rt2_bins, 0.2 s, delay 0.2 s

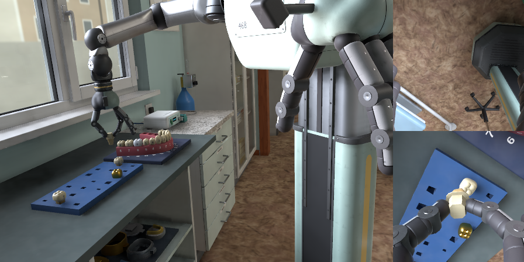R 409 -494 134, 0 0 -100, -98 17 0, 14, tips 0 -17 145, 23 87 141, 0 14 146, -23 78 145. L 353 433 312, 0 0 -100, 0 -100 0, 126, tips 0 76 145, 23 -74 147, 0 -74 147, -23 -74 147. Base. Camera 613 668 403, -41 -88 -24, -90 43 -7

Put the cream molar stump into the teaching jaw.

0 94 102 128 128 128 156 254 128 128 128 128 128 128 128 128 128 128 128 128 128 128 128 128 128 128 0 128 128 128 128 128 128 128 128 128 128 128 128 128 128 128
